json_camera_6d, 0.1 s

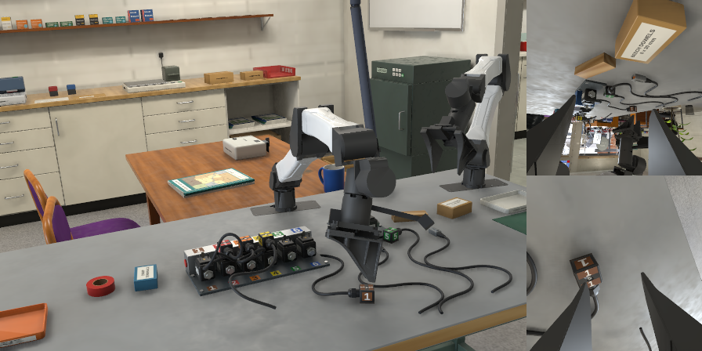R 204 188 1028, -15 99 -7, -8 -8 -99, 53. L 499 -15 1470, -46 84 -28, 63 9 -77, 75. Camera 551, -6 -96 -29
{"right": {"position": [0.204, 0.188, 1.028], "rotation": [0.986, 0.146, -0.086, -0.075, -0.081, -0.994], "gripper": 0.053}, "left": {"position": [0.499, -0.015, 1.470], "rotation": [0.626, 0.529, 0.573, 0.630, 0.089, -0.771], "gripper": 0.075}}

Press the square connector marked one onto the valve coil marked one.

{"right": {"position": [0.204, 0.187, 1.036], "rotation": [0.985, 0.147, -0.087, -0.076, -0.076, -0.994], "gripper": 0.053}, "left": {"position": [0.499, -0.015, 1.470], "rotation": [0.626, 0.529, 0.573, 0.631, 0.088, -0.771], "gripper": 0.075}}
